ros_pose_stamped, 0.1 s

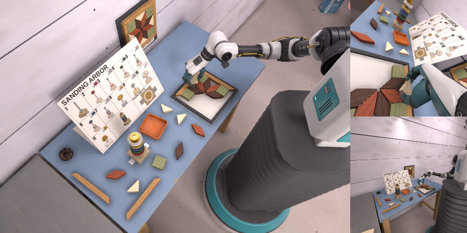R 418 -337 62, 0 -1 -100, 89 46 0, 37, tips 15 20 124, 24 71 125, 6 72 126, -10 41 62, -21 39 56. Base. Camera 514 406 1051, -1 -48 -88, -100 -3 3
pose: {position: {x: 0.4178, y: -0.3370, z: 0.0617}, orientation: {x: 0.521, y: 0.853, z: -0.003, w: 0.003}}
gripper: {position: 0.0366}
thumb: {thumb_x: 0.0149, thumb_y: 0.0202, thumb_z: 0.1241}
index: {index_x: 0.0239, index_y: 0.0712, index_z: 0.1250}
middle: {middle_x: 0.0060, middle_y: 0.0722, middle_z: 0.1256}
ring: {ring_x: -0.0096, ring_y: 0.0408, ring_z: 0.0622}
little: {little_x: -0.0210, little_y: 0.0393, little_z: 0.0562}
base: {forward: 0.0000, left: 0.0000, turn_left: 0.000}

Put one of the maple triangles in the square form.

pose: {position: {x: 0.4170, y: -0.3334, z: 0.0575}, orientation: {x: 0.518, y: 0.856, z: -0.002, w: 0.000}}
gripper: {position: 0.0216}
thumb: {thumb_x: 0.0150, thumb_y: 0.0229, thumb_z: 0.1242}
index: {index_x: 0.0235, index_y: 0.0707, index_z: 0.1252}
middle: {middle_x: 0.0061, middle_y: 0.0704, middle_z: 0.1252}
ring: {ring_x: -0.0097, ring_y: 0.0409, ring_z: 0.0622}
little: {little_x: -0.0206, little_y: 0.0393, little_z: 0.0560}
base: {forward: 0.0000, left: -0.0001, turn_left: 0.001}
